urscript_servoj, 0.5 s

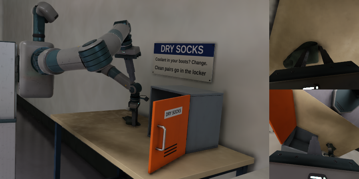R joints 110 77 -79 130 -77 89 -154, 474 -353 1183, 35 19 -92, -50 87 -1, 0. L joints 88 14 -115 72 -96 69 24, 723 122 819, 13 16 -98, -59 -78 -21, 50. Torso joints 729. Base. Camera -91 -1630 1308, 41 90 -13, 91 -41 6
servoj([1.9267, 1.3417, -1.3817, 2.2696, -1.3451, 1.5497, -2.6903]) # right
rq_move(255) # right
servoj([1.5324, 0.2530, -2.0129, 1.2541, -1.6719, 1.2041, 0.4266]) # left
rq_move(156) # left
set_torso([0.729])
set_base([0.000, 0.000, 0.0000])

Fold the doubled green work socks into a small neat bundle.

servoj([1.9268, 1.3396, -1.3817, 2.2675, -1.3448, 1.5504, -2.6904]) # right
servoj([1.5295, 0.2564, -2.0145, 1.2462, -1.6746, 1.1991, 0.4180]) # left
rq_move(179) # left
set_base([0.000, 0.000, -0.0002])
